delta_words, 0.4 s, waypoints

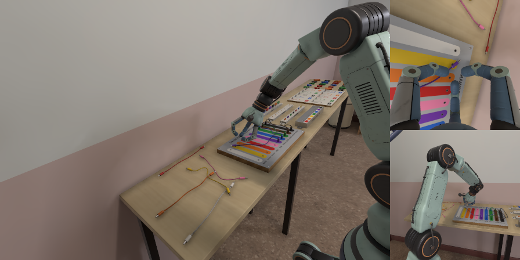R 162 426 794, -53 85 -3, -47 -26 84, 26, tips 0 -21 133, 18 11 133, -18 10 133. Base. Camera 495, -4 42 91, 100 9 0

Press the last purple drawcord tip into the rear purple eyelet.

R left 22 down 26 away 3 tipnear 1 close 18t500505497i493495497m507496497 B500500500
